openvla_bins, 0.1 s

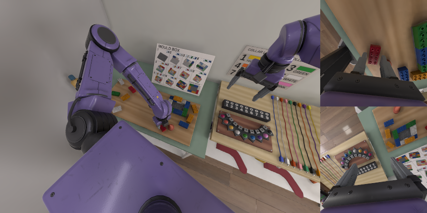R 344 -64 445, 0 51 86, -79 -53 31, 94. L 9 116 683, 0 51 86, 85 -45 27, 40. Base. Head 38 59. Camera 704, 0 -51 -86

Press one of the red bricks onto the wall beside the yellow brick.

128 128 128 128 128 128 255 128 130 132 128 128 128 108 128 128 128 128 128
